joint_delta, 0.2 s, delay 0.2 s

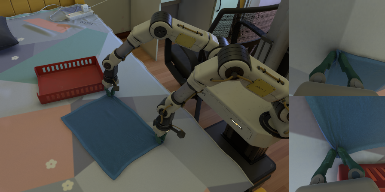R joints 31 60 -8 81 17 37 31, 455 -462 15, 7 1 -100, 98 19 7, 4. L joints -32 50 10 103 -25 27 -19, 382 -85 15, 7 1 -100, 98 19 7, 4. Torso joints 383. Camera 780 434 874, -37 -63 -68, -87 49 3

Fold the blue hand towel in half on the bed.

R496469495518496513502496 L509467511516508520494496
